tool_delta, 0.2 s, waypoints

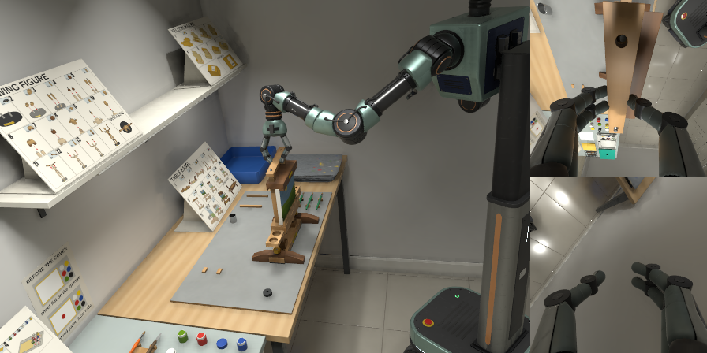R 586 631 2071, -16 89 42, -44 -45 78, 36, tips 0 -27 146, 12 26 146, -12 26 146. L -51 627 1470, -7 98 -21, 96 1 -28, 22, tips 0 19 144, 12 -20 146, -12 -20 145. Base. Camera 992, -6 42 90, 99 15 0

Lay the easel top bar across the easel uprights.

R500500500500500500501t500500500i500500500m500501500 L501500501500500500485t500481492i500514495m500517494 B500500500
